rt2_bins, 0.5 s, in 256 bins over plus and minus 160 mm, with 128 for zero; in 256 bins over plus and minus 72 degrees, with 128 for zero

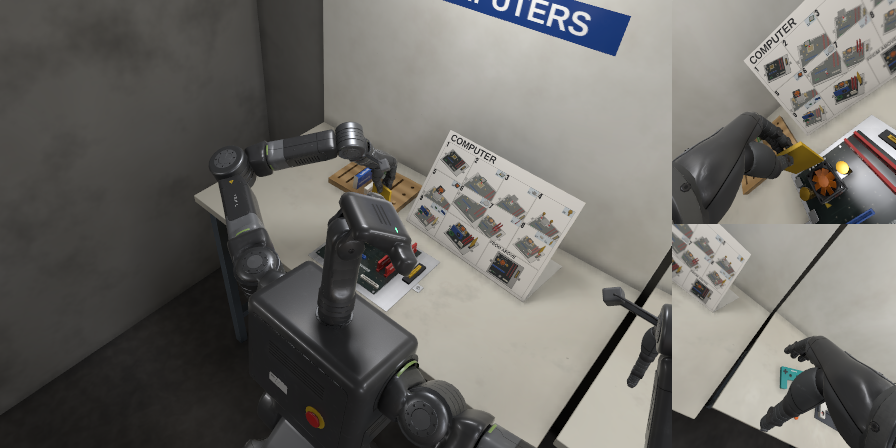R 340 -444 334, 0 0 -100, 100 0 0, 96, tips 15 -12 123, 21 106 124, 4 106 125, -13 107 122, -28 104 102. L 519 274 187, 2 -1 -100, -99 11 -2, 0, tips 14 -40 124, 25 -54 126, 5 -55 125, -10 -43 56, -22 -42 51. Base. Camera -379 -394 1110, 53 49 -69, 69 -73 1

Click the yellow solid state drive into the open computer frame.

0 128 128 128 128 128 128 0 128 128 128 128 128 128 128 128 128 128 128 128 128 128 128 117 94 130 128 127 174 255 128 128 128 128 128 128 128 128 128 128 128 128 128 128 128 128 128 128
